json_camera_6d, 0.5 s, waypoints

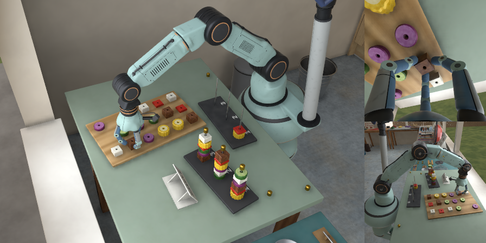R -182 73 1396, -1 72 69, -45 61 -65, 35, tips 0 -26 147, 20 11 146, -24 14 147. Base. Camera 1054, 2 -73 -69
{"arm": {"position": [-0.182, 0.073, 1.396], "rotation": [0.892, 0.319, -0.320, -0.452, 0.613, -0.648], "gripper": 0.035, "thumb": [0.000, -0.026, 0.147], "index": [0.020, 0.011, 0.146], "middle": [-0.024, 0.014, 0.147]}, "base": [0.000, 0.000, 0.000]}

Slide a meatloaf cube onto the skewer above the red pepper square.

{"arm": {"position": [-0.182, 0.068, 1.391], "rotation": [0.892, 0.318, -0.320, -0.452, 0.613, -0.649], "gripper": 0.016, "thumb": [0.000, -0.016, 0.143], "index": [0.012, 0.007, 0.142], "middle": [-0.013, 0.006, 0.143]}, "base": [0.000, 0.000, 0.000]}
